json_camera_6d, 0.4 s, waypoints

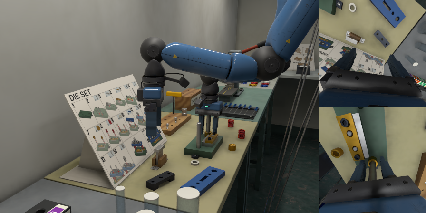R 192 98 1253, 0 97 25, -92 -10 39, 42. L -17 59 939, 0 97 25, -12 24 -96, 94. Base. Camera 450, 0 -97 -25
{"right": {"position": [0.192, 0.098, 1.253], "rotation": [-0.401, 0.228, -0.887, -0.916, -0.096, 0.389], "gripper": 0.042}, "left": {"position": [-0.017, 0.059, 0.939], "rotation": [0.993, 0.027, -0.117, -0.120, 0.244, -0.962], "gripper": 0.094}, "base": [0.000, 0.000, 0.000]}

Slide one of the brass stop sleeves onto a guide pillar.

{"right": {"position": [0.191, 0.069, 1.245], "rotation": [-0.400, 0.228, -0.888, -0.916, -0.096, 0.389], "gripper": 0.042}, "left": {"position": [-0.017, 0.059, 0.939], "rotation": [0.993, 0.028, -0.117, -0.120, 0.244, -0.962], "gripper": 0.094}, "base": [0.000, 0.000, 0.000]}
